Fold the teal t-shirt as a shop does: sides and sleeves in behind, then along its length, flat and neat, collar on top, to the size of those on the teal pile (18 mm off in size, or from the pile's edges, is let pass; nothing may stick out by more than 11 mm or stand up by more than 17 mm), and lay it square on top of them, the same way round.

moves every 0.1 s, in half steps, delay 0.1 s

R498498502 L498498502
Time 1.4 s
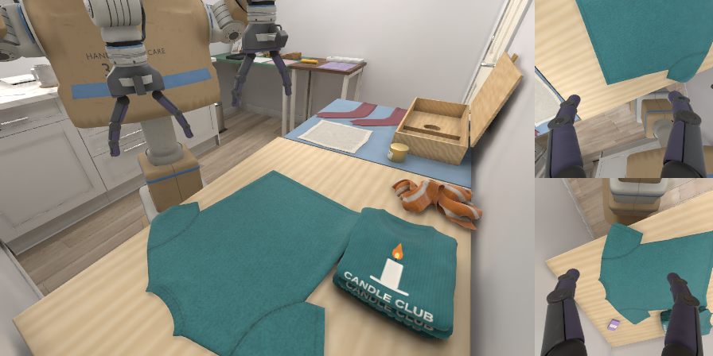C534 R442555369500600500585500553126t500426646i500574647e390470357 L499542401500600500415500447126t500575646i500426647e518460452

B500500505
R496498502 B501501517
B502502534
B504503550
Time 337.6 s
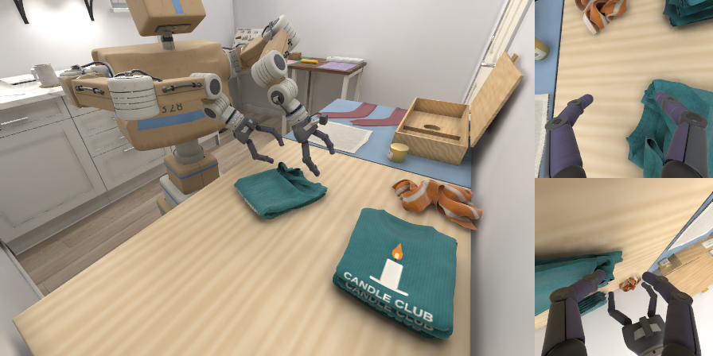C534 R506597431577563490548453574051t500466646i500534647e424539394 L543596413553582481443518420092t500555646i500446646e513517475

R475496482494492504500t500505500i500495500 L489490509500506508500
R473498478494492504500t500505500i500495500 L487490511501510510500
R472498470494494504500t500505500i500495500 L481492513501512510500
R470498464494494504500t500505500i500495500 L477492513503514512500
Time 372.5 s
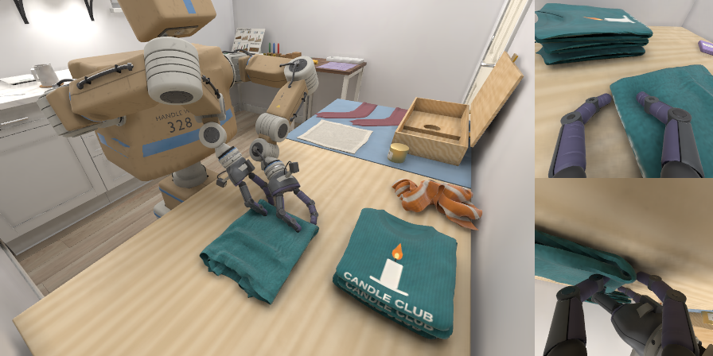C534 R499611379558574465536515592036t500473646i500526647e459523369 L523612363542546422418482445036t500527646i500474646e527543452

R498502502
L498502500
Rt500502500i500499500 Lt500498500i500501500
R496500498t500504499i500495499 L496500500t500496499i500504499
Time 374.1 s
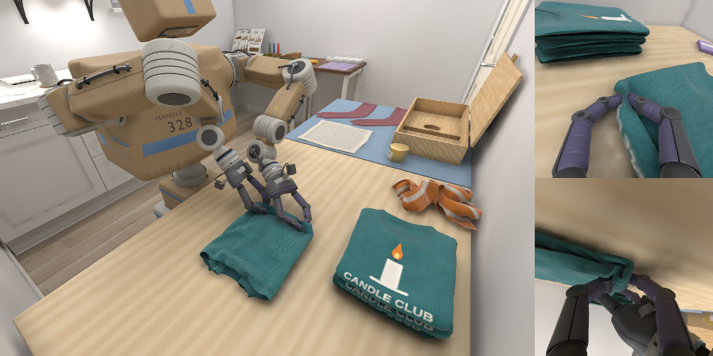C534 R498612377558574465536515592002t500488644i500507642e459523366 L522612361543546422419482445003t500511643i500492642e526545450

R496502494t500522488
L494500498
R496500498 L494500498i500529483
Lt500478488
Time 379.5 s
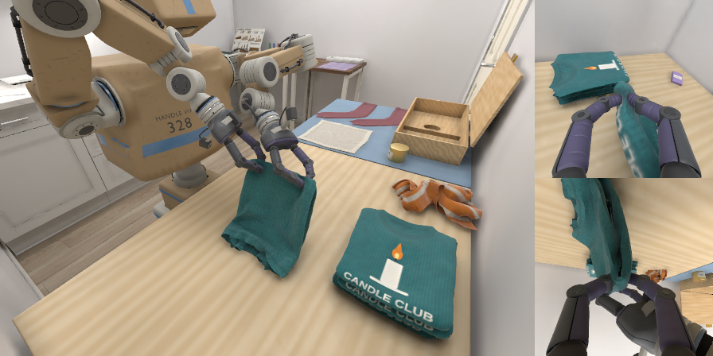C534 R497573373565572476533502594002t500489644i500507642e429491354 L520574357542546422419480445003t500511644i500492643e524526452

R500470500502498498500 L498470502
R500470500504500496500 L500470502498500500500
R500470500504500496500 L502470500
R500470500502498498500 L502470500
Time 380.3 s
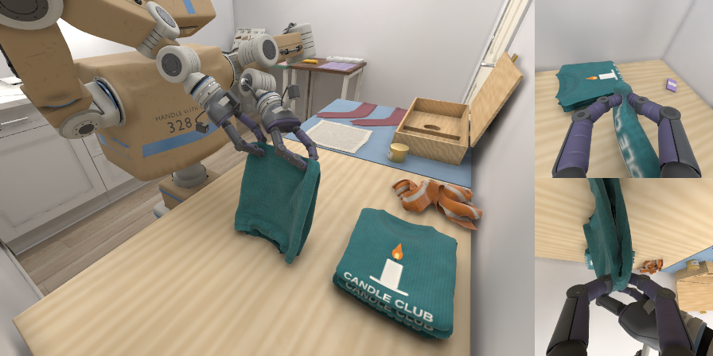C534 R497562373568571481531496595002t500489644i500507642e420489349 L520562357542545421419480445003t500511644i500492643e523520454

R502472500504498496500 L502474500
R502474500504498496500 L502472500
R502474500504498496500 L502472502498500500500
R504474500504498496500 L504474502
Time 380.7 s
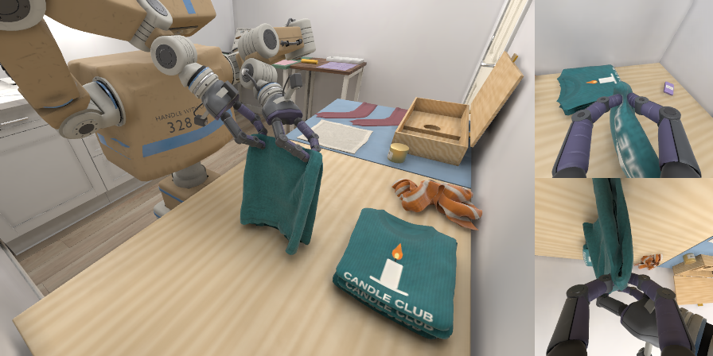C534 R498557372569570484530492595002t500489644i500507642e416489346 L521557356542545421419479445003t500511644i500492643e523518455

R506474502504498496500 L506474502
R508474502504500496500 L510474503
R512476505504500496500 L512474505
R514476505504498496500e494502496 L514476507
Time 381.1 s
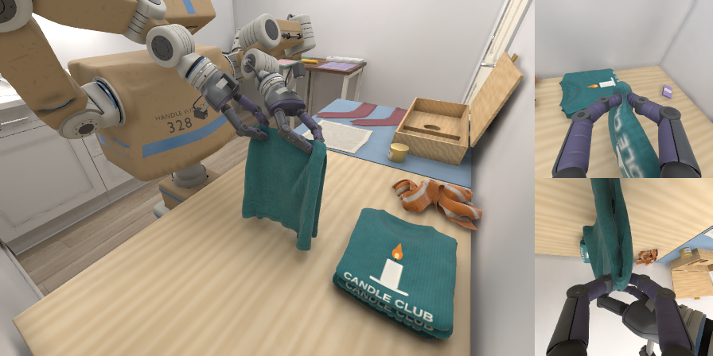C534 R500552372571569486529489595002t500489644i500507642e414489345 L523553356542545421419478445003t500511644i500492643e523516457

R516476505506498496500e494502496 L516476507
R516476505506498494500 L518476507498500500500
R518478505506498494500 L518476507
R518480507504498494500 L518480507
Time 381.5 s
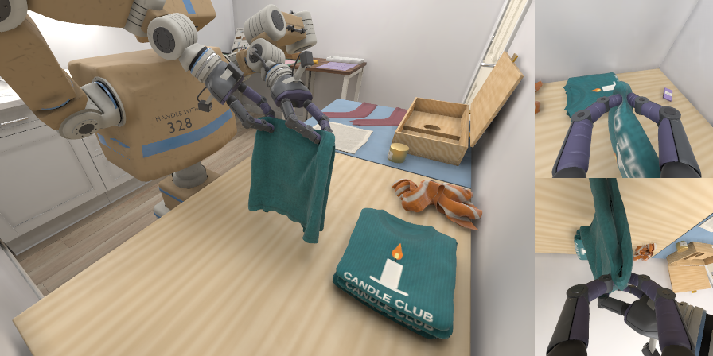C534 R503548373574567490527484595002t500489644i500507643e413490344 L526548357542544421419478445003t500511644i500492643e524514459

R518480507504498496500 L520480507
R516482507504498496500 L518482507498500502500
R514484505504498496500 L514484505
R512488505 L510488505
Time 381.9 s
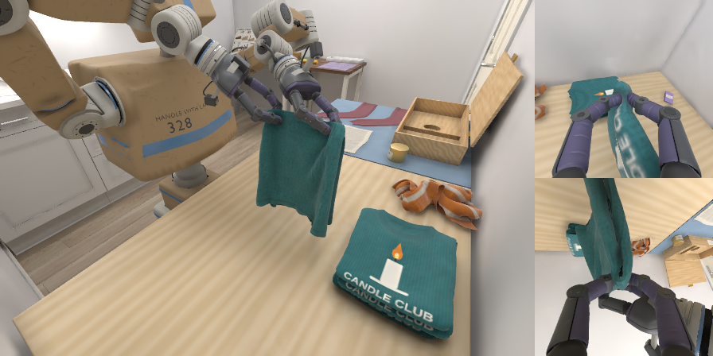C534 R507545373576565493526480595002t500489644i500507643e414490343 L530545358541544420419477445003t500511644i500492643e526514462

R508490504502500496500 L508488504
R506492504 L506492504
R502494504502500498500
R500496504
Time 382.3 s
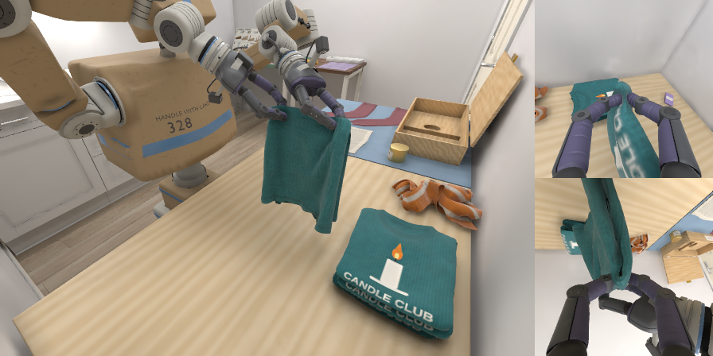C534 R509543374577564495525478594002t500489644i500507643e415491343 L532543358541544420420477445003t500511644i500492643e526513463

hold
L498496504
hold
hold
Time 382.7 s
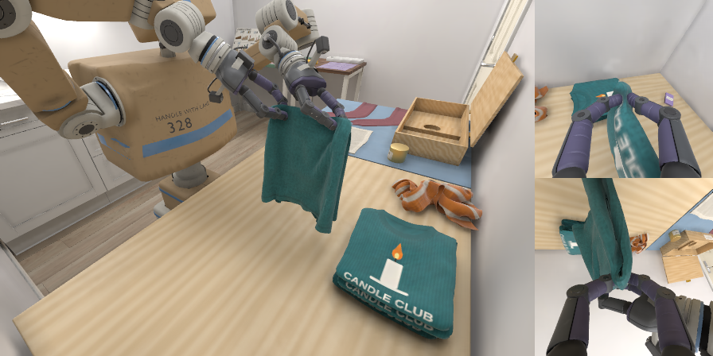C534 R509543374577564495525477594002t500489644i500507643e414491343 L532543358541544420419477445003t500511644i500492643e526513463

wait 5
L500498502
R502498504 L502498504
R506496506 L506496506
R508496508 L508496508502500500500
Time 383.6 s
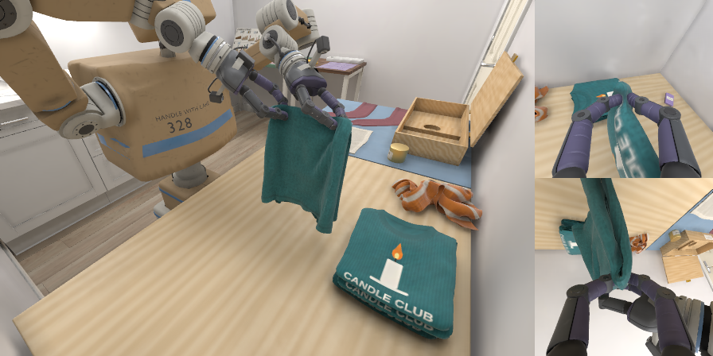C534 R510543374577564495525477594002t500489644i500507643e415491343 L533543359541544420419477445003t500511644i500492643e527513463

R510498509 L511496511502500498500
R513498511502498500500 L513496511
R517496513 L517496513
R519496515 L521496515502500500500
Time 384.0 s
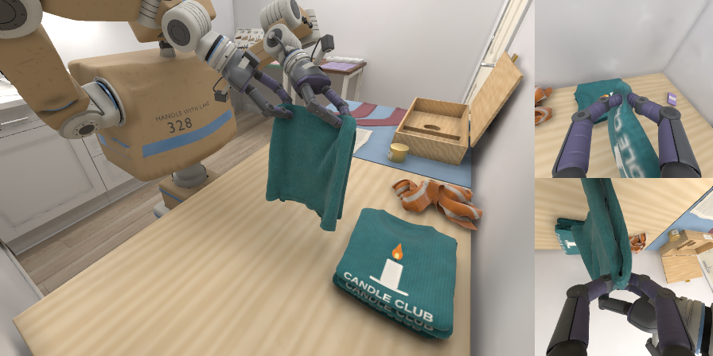C534 R513543376577564496524477594002t500489644i500507643e418491345 L536543360542545421419478445003t500511644i500492643e528513465

R523496515502500498500 L525496518502500498500
R525496516 L525496518502498498500
R529496516502500496500 L529496518502498498500
R531496518 L533494518502500498500
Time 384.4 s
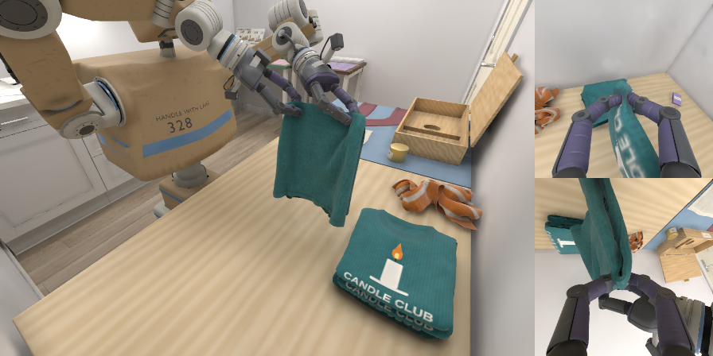C534 R519543379577563497524475594002t500489644i500507643e423492347 L541543364543546422420480444003t500511644i500492643e530514469

R535496518502498498500 L537496518504500498500
R537496518502498498500 L537496518
R537498518 L537496518502498498500
R537496518502500496500i500471482e529506522 L539496518502498496500
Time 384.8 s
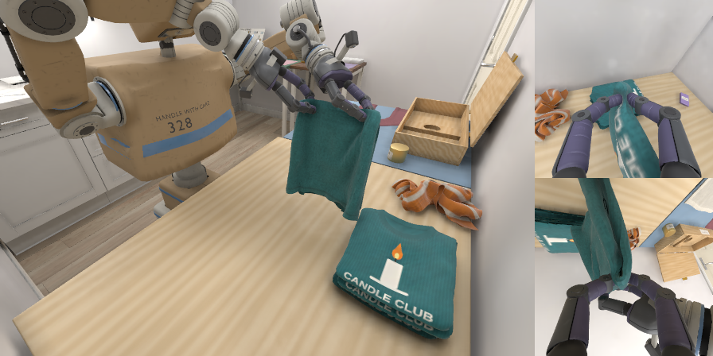C534 R527543382578563498523474594002t500489644i500507643e429493351 L550543367544547423420482443003t500511644i500492643e533515473

R537496516504500496500 L539496518504500496500
R537496514 L537496516
R537498514504498498500 L537496514502500498500
R537498512 L537496512502498496500
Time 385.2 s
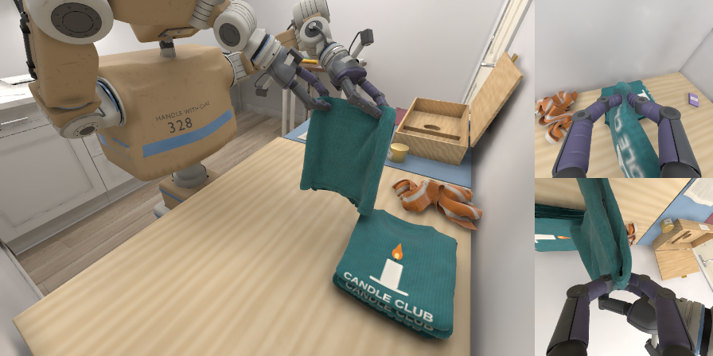C534 R535543386579562500522471593002t500489644i500507643e435495355 L559543371544548424419485443003t500511644i500492643e535515477

R535498510502498496500 L537496510504498496500
R537496510502498496500 L539496510
R540496506502500496500 L542496509502498498500i500530482
R540498504502500496500 L540498506502498498500
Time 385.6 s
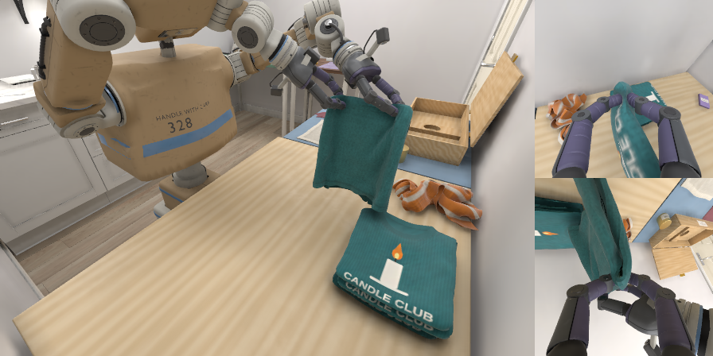C534 R544542388580560502521469593002t500489644i500507643e440498359 L568543372546549426420487442003t500511644i500492643e536516478

R538498502 L538496504502500496500
R534498502504500498500 L536496502502500496500
R532496502 L532496502502498498500
R528496500502498498500 L528498500
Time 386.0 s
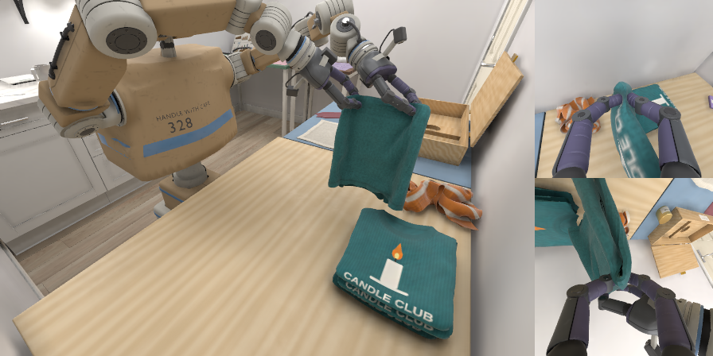C534 R552543388580560504520467592002t500489644i500508643e445501363 L576543373547549427420490441003t500511644i500492643e536517478

R526498498502498496500 L526498500502500498500
R522498497 L522498499502500498500
R518498497 L518496499
R514496499 L514496501
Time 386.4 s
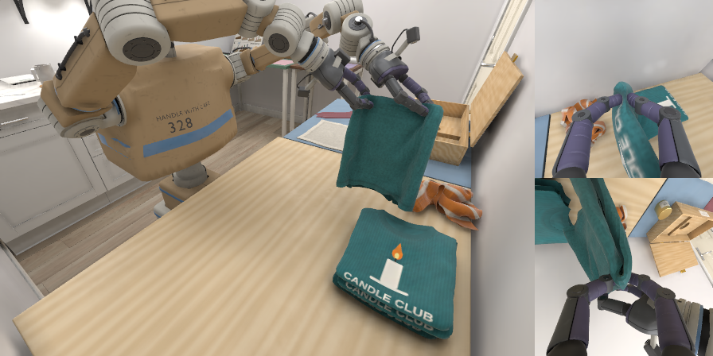C534 R558543388581559505519466592002t500489643i500508643e449504366 L582543373548550428420491441003t500511644i500492643e535517476

R510498501 L512498501502500498500
R508498498502500498500 L508498500
R504498498 L504496498
R500496500
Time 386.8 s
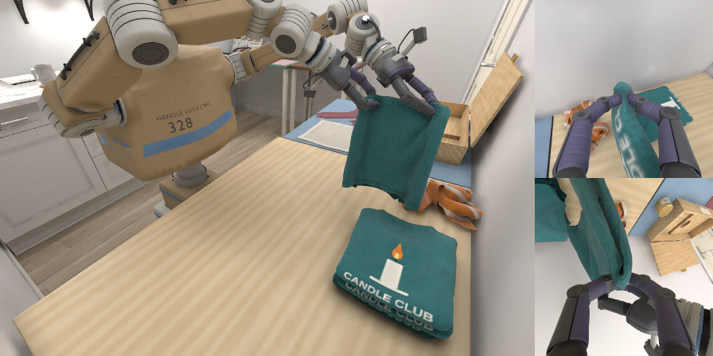C534 R561543388581558506519465592002t500489643i500508643e450506367 L584543373548551428420492441003t500511644i500492643e535517475

R498496500
hold
hold
hold
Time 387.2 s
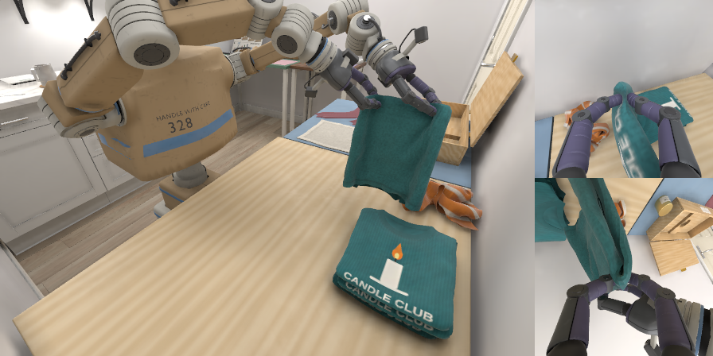C534 R561543388581558505519465592002t500489643i500508643e450506368 L585543373548550428420492441003t500511644i500492643e535517475

hold
R494498500 L496498500
R492498498 L494498500
hold
hold
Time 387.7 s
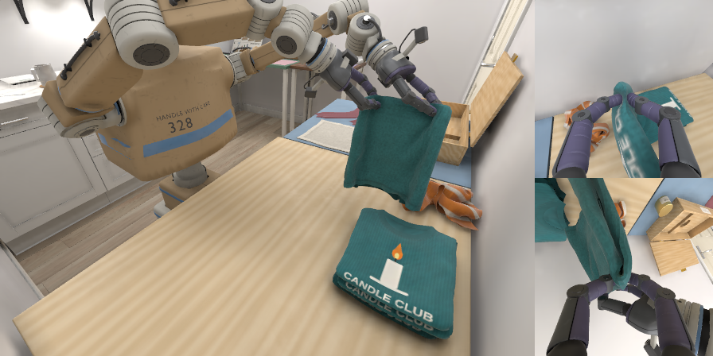C534 R561543387581558505519465592002t500489643i500508643e450506367 L584543373548550428420492441003t500511644i500492643e535517475

hold
B501500500
B506501500
B514502500
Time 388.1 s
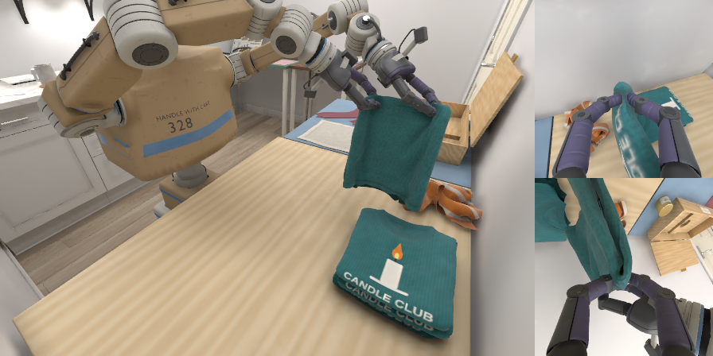C534 R561543387581558505519465592002t500489643i500508643e451506367 L584543372548550428420492441003t500511644i500492643e536517474

B523503500
B530503500
B533503499
B532503499
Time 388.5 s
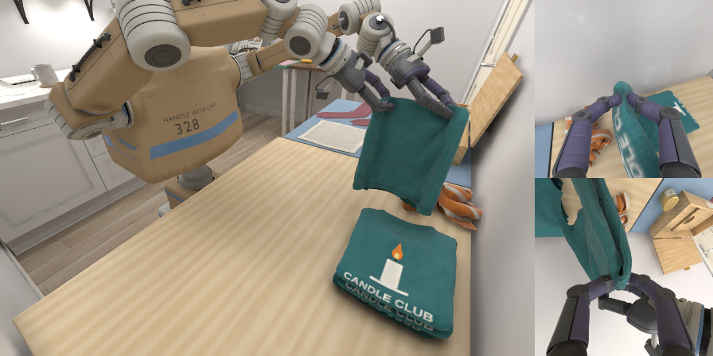C534 R570543382581558505519465592002t500489643i500508643e461506361 L594543367548551428420492441003t500511644i500492643e545517468

B527503500
B519503500
hold
hold
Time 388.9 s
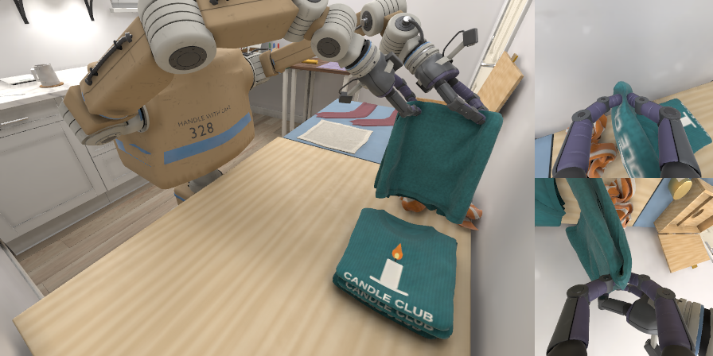C534 R579543377581558505519465592002t500489643i500508643e468505357 L602543362548551428420492441003t500511644i500492643e553517465

hold
hold
hold
hold
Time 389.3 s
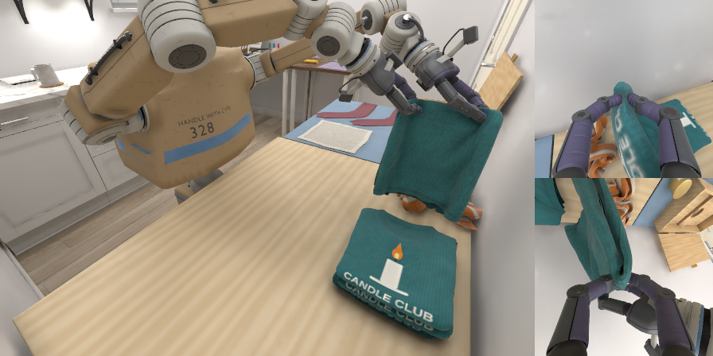C534 R578543377581558505519465592002t500489643i500508643e468506357 L602543363548550428420492441003t500511644i500492643e553517465

hold
hold
hold
hold
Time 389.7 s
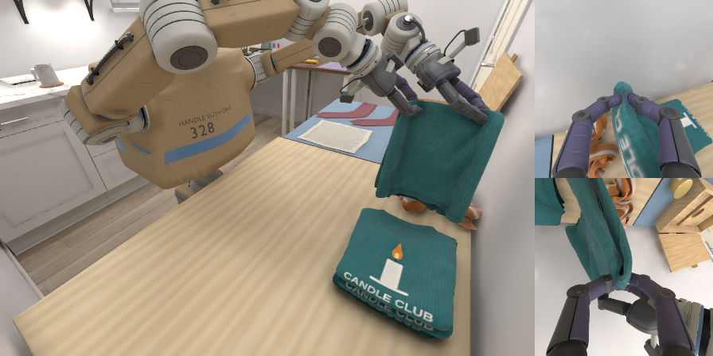C534 R578543377581558505519465592002t500489643i500508643e468506357 L602543363548550428420492441003t500511644i500492643e553517465

hold
hold
hold
hold
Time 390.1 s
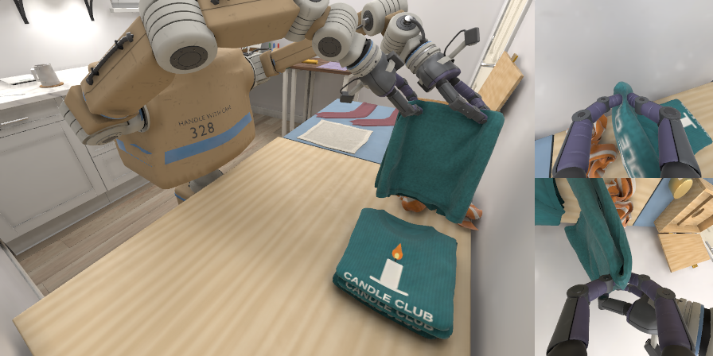C534 R578543377581558505519465592002t500489643i500508643e468506357 L602543363548550428420492441003t500511644i500492643e553517465

hold
hold
hold
hold
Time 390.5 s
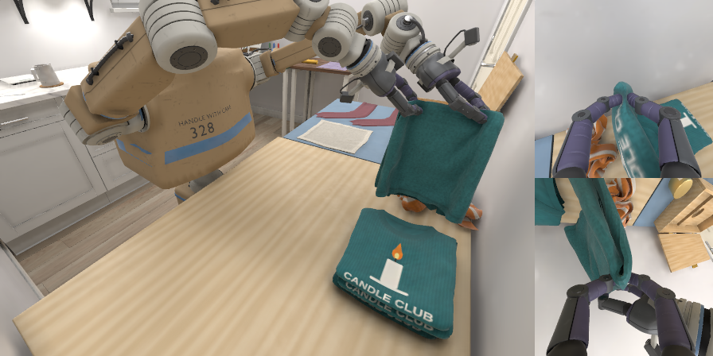C534 R578543377581558505519465592002t500489643i500508643e468506357 L602543363548550428420492441003t500511644i500492643e553517465

hold
hold
hold
hold
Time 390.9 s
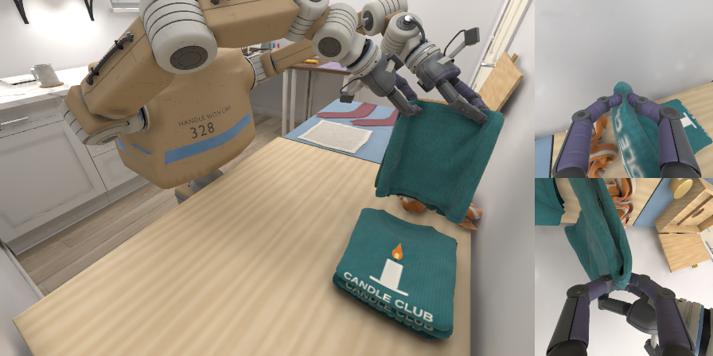C534 R578543377581558505519465592002t500489643i500508643e468506357 L602543363548550428420492441003t500511644i500492643e553517465

hold
R496498500 L496498500
R496500500 L496500500
R496504500 L496504500
R496506500 L496508502
R496510500 L496510502
R494512500 L496512500
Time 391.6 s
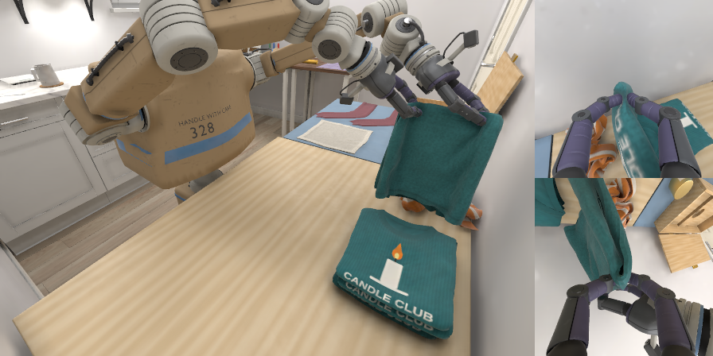C534 R579544377581558505519465592002t500489643i500508643e468506357 L602544363548550428420492441003t500511644i500492643e553518465

R494512498 L496514500
R494512498 L494514500
R494514498 L494514500
R494514498 L494514498
